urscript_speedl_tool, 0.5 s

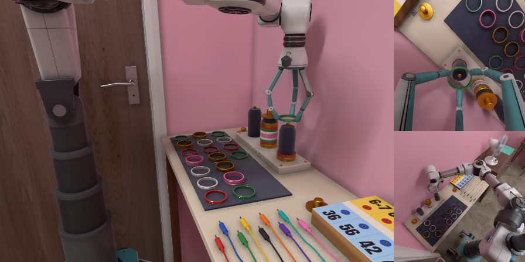R 271 251 846, 0 100 0, -50 0 87, 53, tips 0 -32 199, 29 17 199, -29 17 199. Base. Camera 416, -1 32 95, 100 4 0

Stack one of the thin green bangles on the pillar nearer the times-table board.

speedl(in_tool([0.000, -0.002, 0.115, 0.00, 0.00, 0.00]), a=5)
rq_move(199)
set_thumb([0.000, 0.000, 0.000])
set_index([0.000, 0.000, 0.000])
set_middle([0.000, 0.000, 0.000])
set_base([0.000, 0.000, 0.000])
